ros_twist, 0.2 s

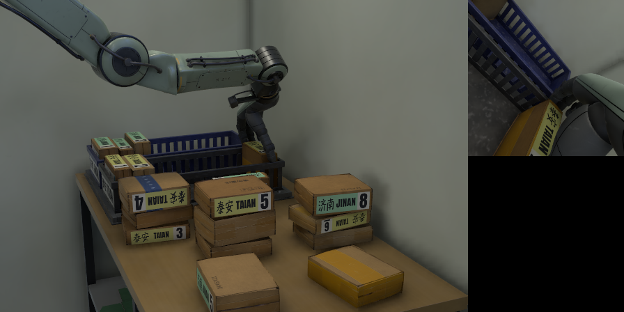R 772 96 102, 22 -1 -97, 13 99 2, 115, tips 20 -18 144, 27 134 143, 6 133 147, -16 129 144. Base. Camera -22 -1221 521, 46 84 -27, 88 -48 -1

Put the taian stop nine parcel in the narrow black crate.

twist: {linear: {x: 0.002, y: 0.001, z: 0.004}, angular: {x: 0.00, y: 0.00, z: 0.00}}
gripper: {position: 0.115}
thumb: {thumb_x: 0.007, thumb_y: -0.041, thumb_z: -0.024}
index: {index_x: 0.000, index_y: 0.036, index_z: -0.024}
middle: {middle_x: 0.001, middle_y: 0.037, middle_z: -0.029}
ring: {ring_x: 0.000, ring_y: 0.043, ring_z: -0.024}
cmd_vel: {linear: {x: 0.000, y: 0.000}, angular: {z: 0.00}}
